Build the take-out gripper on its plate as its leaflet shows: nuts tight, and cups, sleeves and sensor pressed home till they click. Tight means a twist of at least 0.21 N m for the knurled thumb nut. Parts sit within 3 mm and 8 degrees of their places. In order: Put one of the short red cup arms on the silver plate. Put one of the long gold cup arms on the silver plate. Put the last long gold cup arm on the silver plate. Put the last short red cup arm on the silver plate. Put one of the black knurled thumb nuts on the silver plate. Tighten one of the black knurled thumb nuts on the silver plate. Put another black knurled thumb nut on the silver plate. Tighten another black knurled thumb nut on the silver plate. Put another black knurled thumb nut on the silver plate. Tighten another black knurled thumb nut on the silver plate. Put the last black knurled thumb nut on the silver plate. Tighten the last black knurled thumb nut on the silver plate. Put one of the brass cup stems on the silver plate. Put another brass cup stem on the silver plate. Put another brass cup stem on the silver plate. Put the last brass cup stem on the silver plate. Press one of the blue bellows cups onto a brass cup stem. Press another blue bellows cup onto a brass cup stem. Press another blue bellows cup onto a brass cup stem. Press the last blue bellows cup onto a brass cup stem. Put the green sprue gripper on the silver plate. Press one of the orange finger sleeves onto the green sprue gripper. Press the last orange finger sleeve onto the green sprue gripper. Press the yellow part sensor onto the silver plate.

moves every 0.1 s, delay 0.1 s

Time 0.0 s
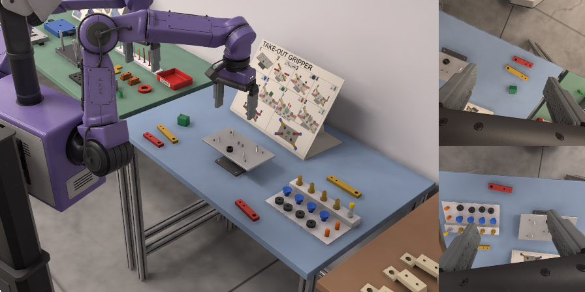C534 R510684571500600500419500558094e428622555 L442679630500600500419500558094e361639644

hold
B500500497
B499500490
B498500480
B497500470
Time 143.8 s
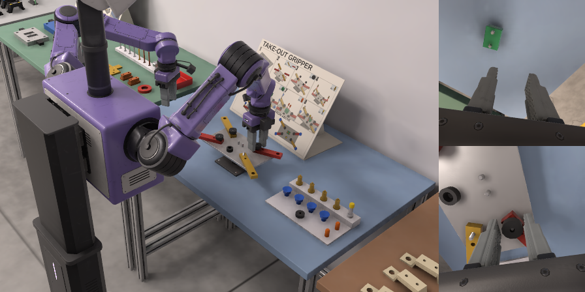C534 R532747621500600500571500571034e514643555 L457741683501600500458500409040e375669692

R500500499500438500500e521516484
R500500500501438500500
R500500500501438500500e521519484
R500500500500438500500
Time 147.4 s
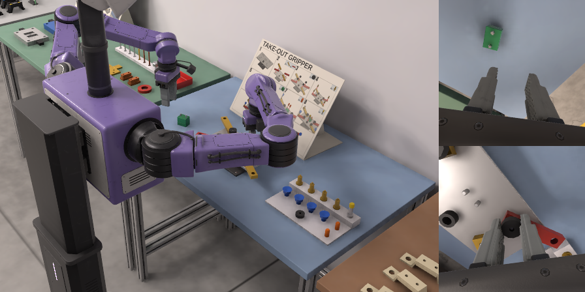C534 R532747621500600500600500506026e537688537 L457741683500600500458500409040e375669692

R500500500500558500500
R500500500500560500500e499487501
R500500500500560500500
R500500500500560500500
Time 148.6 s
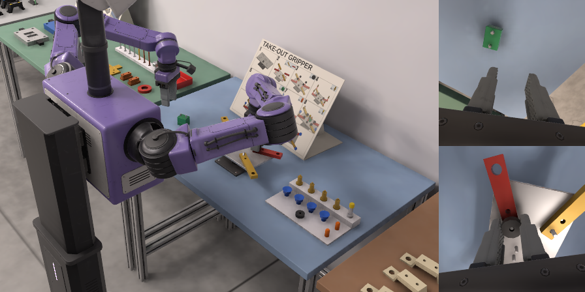C534 R532747621500600500437500422026e535672539 L457741683500600500458500409040e375669692

R500500499500560500500
R500500499500560500500e495485504
R500500499500560500500
R500500500500560500500e493484506
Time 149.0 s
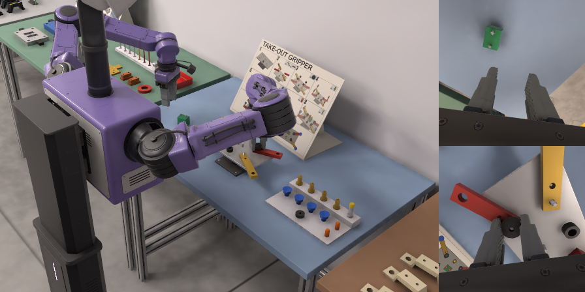C534 R532747621500600500401500489025e533666541 L457741683500600500458500409040e375669692

R500500500499560500500
R500500500499560500500e491483507
R500500500500560500500
R500500500500560500500
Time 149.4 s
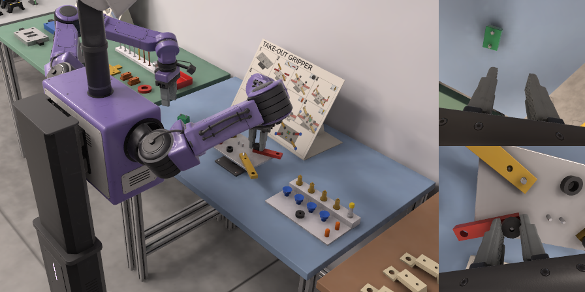C534 R532747621500600500421500562025e529660543 L457741683500600500458500409040e375669692

R500500500500559500500e488481509
R500500500500559500500
R500500500500560500500e486483510
R500500500500560500500
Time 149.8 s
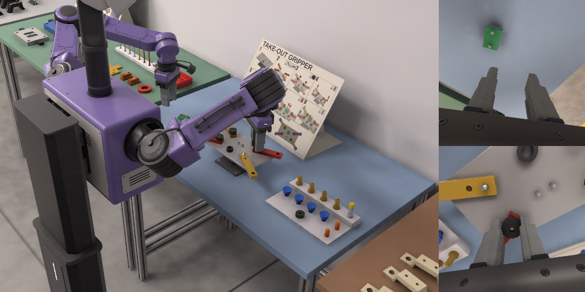C534 R532747621500600500487500599025e525652547 L457741683500600500458500409040e375669692

R500500500500560500500e483483512
R500500500500560500500
R500500500500560500500e481483514
R500500500500556500500
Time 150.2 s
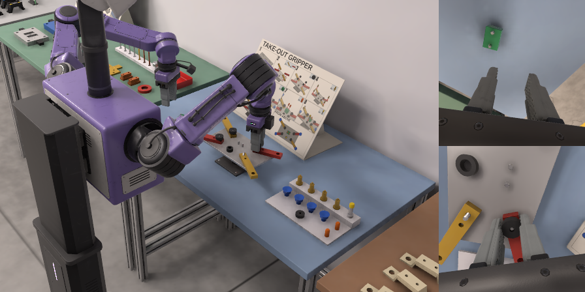C534 R532747621500600500560500580025e518646552 L457741683500600500458500409040e375669692

R500500500500538500500
R500500500499518500500
hold
R500500500500502500500
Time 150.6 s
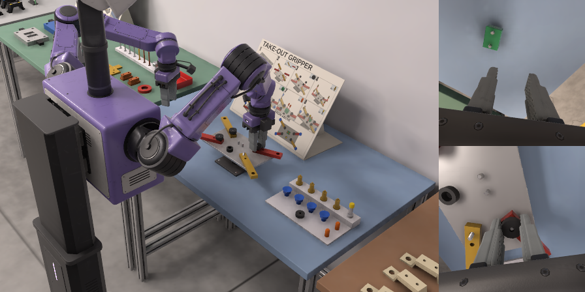C534 R532748621500600500583500556025e514643555 L457741683500600500458500409040e375669692

hold
hold
R500500500500501500513
hold
hold
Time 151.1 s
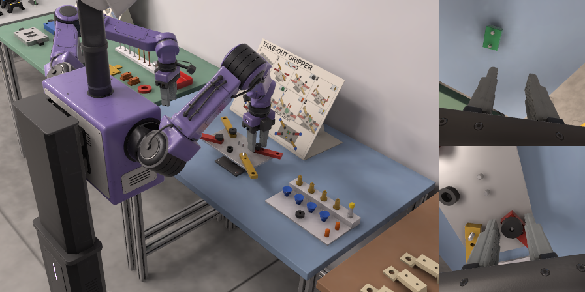C534 R532748621500600500583500555038e514643555 L457741683500600500458500409040e375669692

hold
R500498500
R500492499
R501485497500497500500
R508482483500485500500e508495474
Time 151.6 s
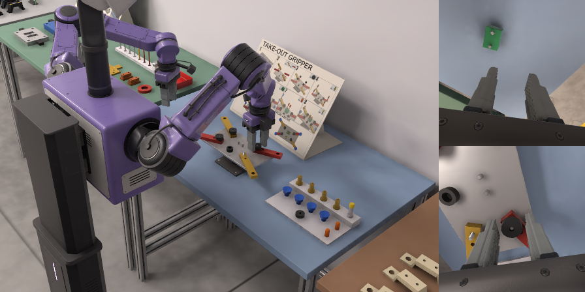C534 R532746621500600500583500555038e514642554 L457741683500600500458500409040e375669692

R516483466500471500500e516499456
R524493450500458500500e523507443
R528504443500452500500e525515438
R529512440499449500500e524523436
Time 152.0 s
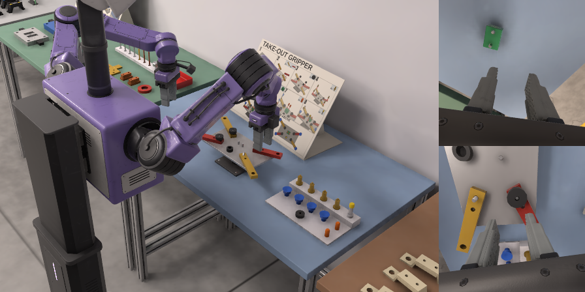C534 R538741608500600501556499583038e520644535 L457741683501600500458500409040e375669692

R529513440499448500500e520529435
R529514440499447500500e514534434
R529514440499447500500e508538435
R529515439499448500500e502542437
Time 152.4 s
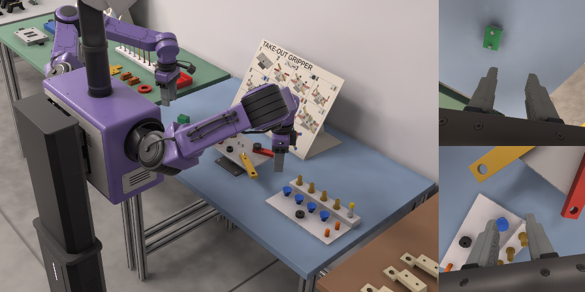C534 R549746585500600501492499600038e526656510 L457741683501600500458500409040e375669692

R528516440499449500500e496545440
R526521445499453499500e493547449
R522526453499459499500e492544461
R514524470499474500500e495530478
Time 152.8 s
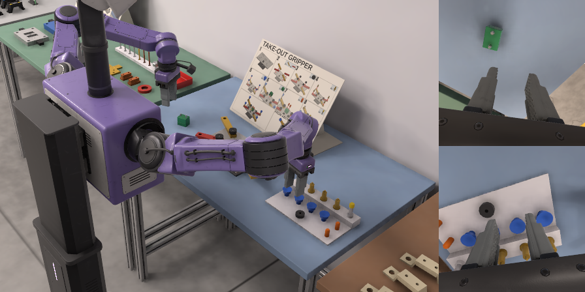C534 R558752564500600501434499576038e523673490 L457741683501600500458500409040e375669692

R507518486499488500500
R502510496
hold
hold
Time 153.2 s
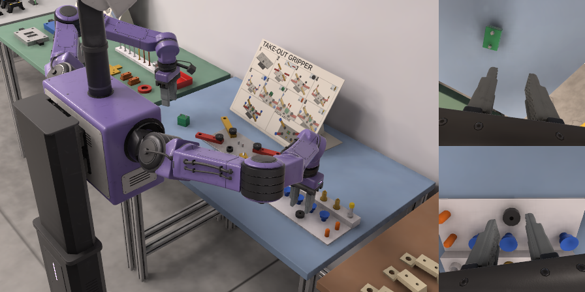C534 R561758558500600501423499563038e523677488 L457741683500600500458500409040e375669692

hold
R500508500
R500515501
R500520501
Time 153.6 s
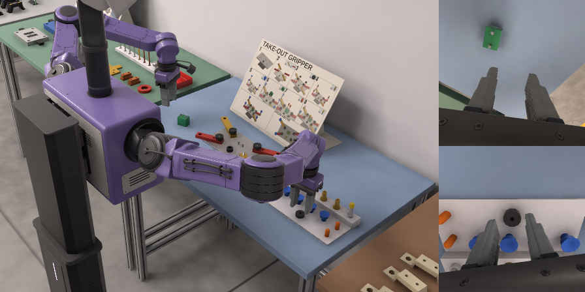C534 R561760558500600500423500564038e523677489 L457741683500600500458500409040e375669692

R500518500
R500511500
hold
R500501500
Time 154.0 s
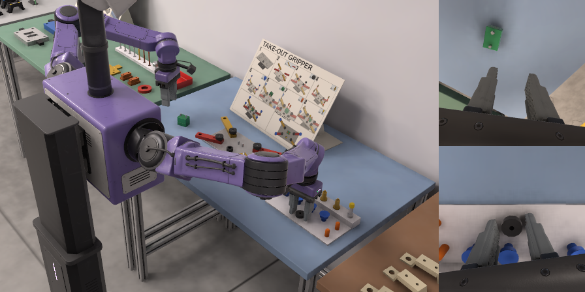C534 R561766558500600500423500564038e525676491 L457741683500600500458500409040e375669692

hold
hold
R500500500500500500462
hold
hold
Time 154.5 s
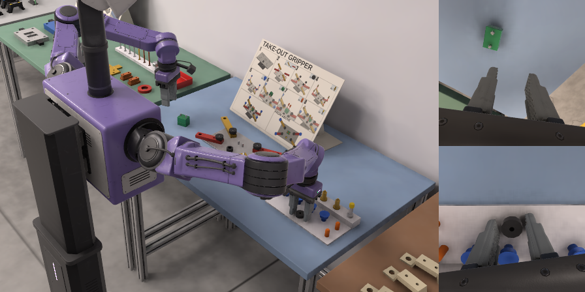C534 R561766558500600500423500564027e525676491 L457741683500600500458500409040e375669692

hold
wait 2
R500497500
R500494500
R499490500500499500500
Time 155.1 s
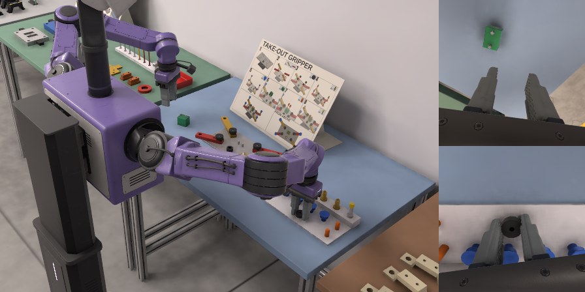C534 R561765558500600500423500564027e524676490 L457741683500600500458500409040e375669692

R498488501499496500500
R495485505499486500500
R491481512500470500500e500498501
R487479517500456500500e501497503
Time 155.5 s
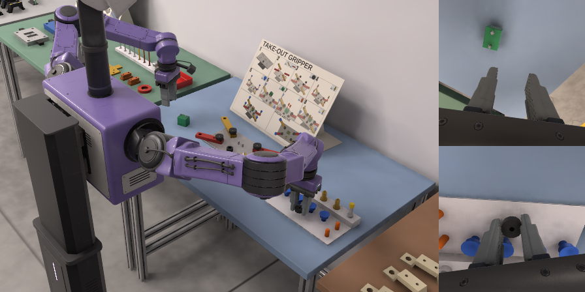C534 R559760560500600500413500549027e524675490 L457741683500600500458500409040e375669692

R484482520500448500500e503496506
R483486521500445500500
R483489521500445500500
R484490521500445500500
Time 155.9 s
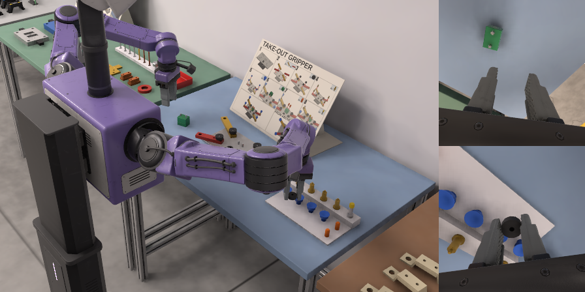C534 R553754568500600500402500482027e525673493 L457741683500600500458500409040e375669692

R484490521500445500500
R483490521500445500500e505497511
R483490521501445501500
R483491520500445501500
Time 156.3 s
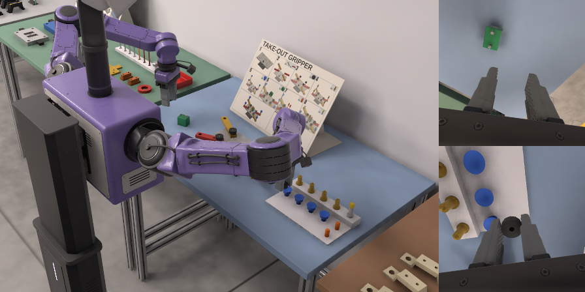C534 R547750576500600500438500422027e528671498 L457741683500600500458500409040e375669692

R484491521500444500500
R483491521500444500500
R483490521501445500500e505499514
R483490521501445501500e505500513
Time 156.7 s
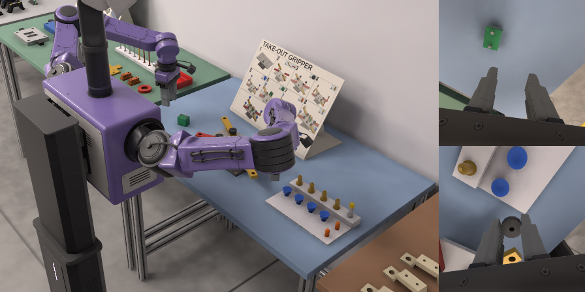C534 R541746584500600499505499400027e530669504 L457741683500600500458500409040e375669692

R483491520501445501500e505501515
R484491521500445500500e505499517
R484491521500445500500e505500517
R483490521500445500500e505500518
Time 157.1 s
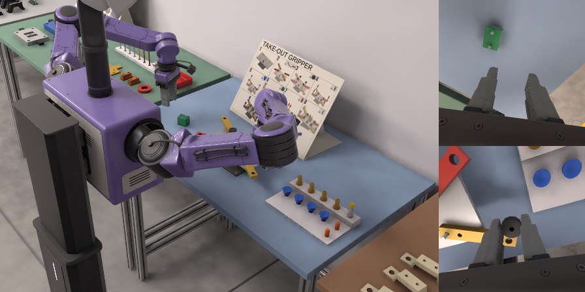C534 R535743592500600499570499428027e532669511 L457741683500600500458500409040e375669692

R483491521500445501500e505502518
R483491520501445500500
R483491521501445501500
R483491521500444500500
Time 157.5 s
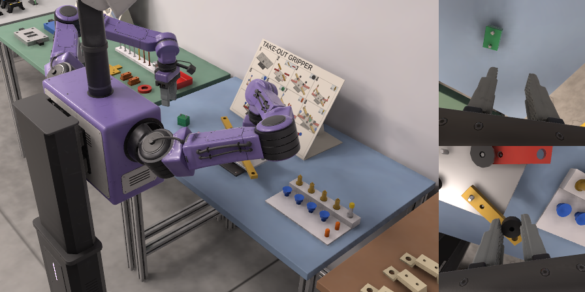C534 R529740600500600500600500492027e533669518 L457741683500600500458500409040e375669692

R484493521500444500500
R485496519500450500500e504507518
R487499515500460501500e507522514
R489501512500467501500e510546512
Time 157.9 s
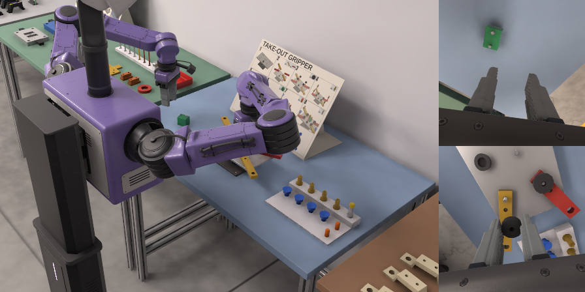C534 R523738607500600499584500554027e535672525 L457741683501600500458500409040e375669692

R492504510500472500500e510569511
R495509508501477500500e505573511 Le500500500
R497513506501483500500e499563509
R498512503e497541505
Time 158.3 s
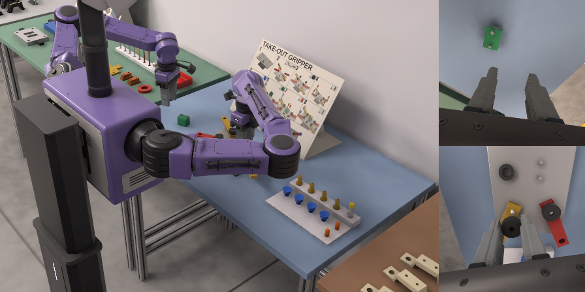C534 R521740611499600500563500578027e537696529 L457741683501600500458500409040e375669692

R499508501500496499500e497523504
Re499507500
R500501500500500500500
hold
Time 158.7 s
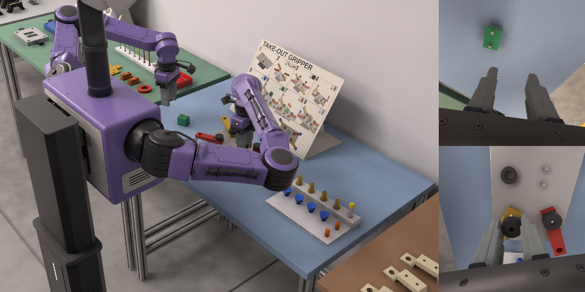C534 R521742611500600500560500580027e537702530 L457741683500600500458500409040e375669692

hold
R500501500
R500503500
R499505500
